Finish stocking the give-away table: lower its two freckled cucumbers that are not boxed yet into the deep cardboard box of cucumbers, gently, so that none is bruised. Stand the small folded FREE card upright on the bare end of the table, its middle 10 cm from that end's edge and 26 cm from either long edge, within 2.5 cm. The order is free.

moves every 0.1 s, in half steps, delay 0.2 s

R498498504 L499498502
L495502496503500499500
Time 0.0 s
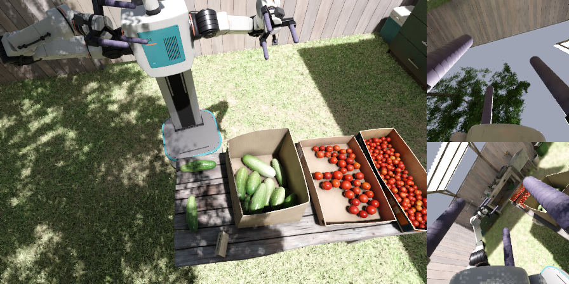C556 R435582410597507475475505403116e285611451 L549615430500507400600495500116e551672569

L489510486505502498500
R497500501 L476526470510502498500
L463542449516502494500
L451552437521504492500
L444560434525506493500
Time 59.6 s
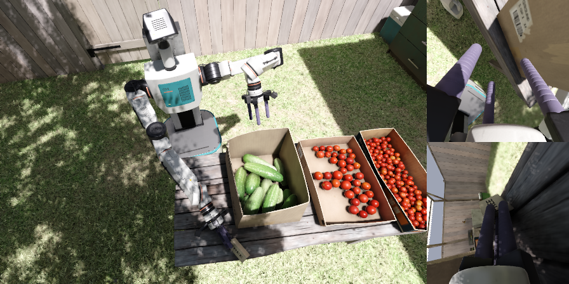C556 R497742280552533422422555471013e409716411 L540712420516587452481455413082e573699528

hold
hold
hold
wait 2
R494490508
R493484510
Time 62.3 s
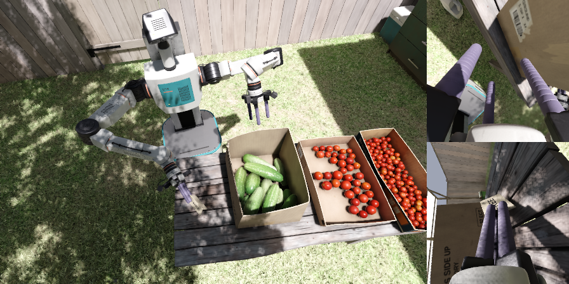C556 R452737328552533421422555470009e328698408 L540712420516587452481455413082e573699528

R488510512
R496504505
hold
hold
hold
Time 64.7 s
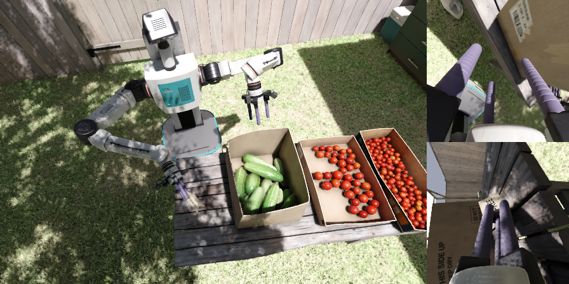C556 R448742332552533422421554471016e323701410 L540712420516587452481455413082e573699528

R477494523
R474492530500498500508
R465482535
R461472540500500500532
R461460540
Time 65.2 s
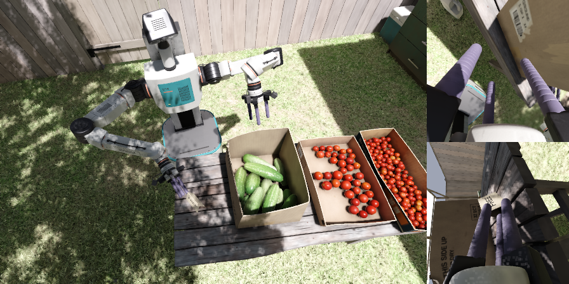C556 R443741337553533422422554470024e318701413 L540712420516587452481455413082e573699528

R462452538500500500540
R463448534500500500535
R467446529500500500540
R475452522500500500526
R482462516
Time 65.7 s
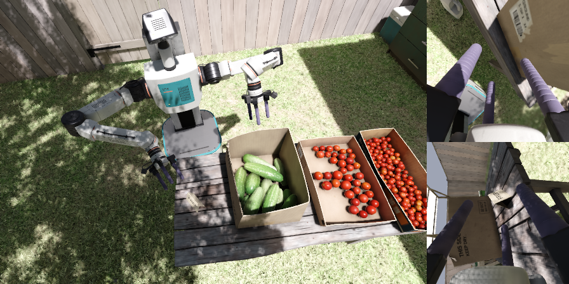C556 R433729348553533422422555470095e306697422 L540712420516587452481455413082e573699528

R490478509
hold
hold
hold
hold
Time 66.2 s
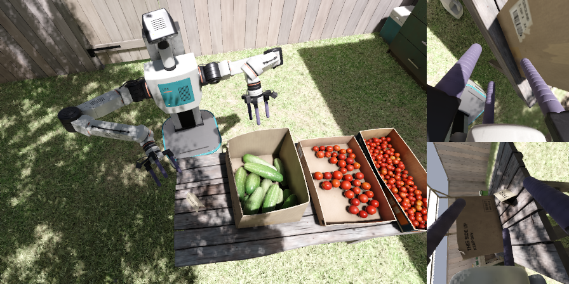C556 R429723350553533422422554470116e301694426 L540712420516587452481455413082e573699528

hold
hold
hold
hold
hold
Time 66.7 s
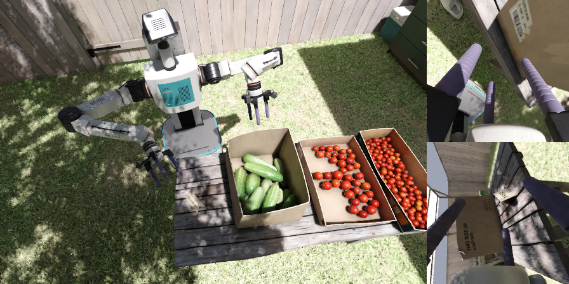C556 R430723350553533422422554470116e302694426 L540712420516587452481455413082e573699528

hold
hold
hold
hold
hold
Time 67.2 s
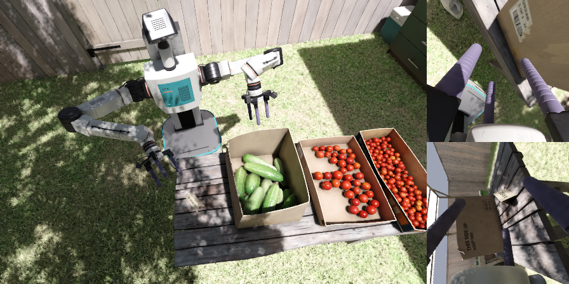C556 R430723350553533422422554470116e302694426 L540712420516587452481455413082e573699528

done
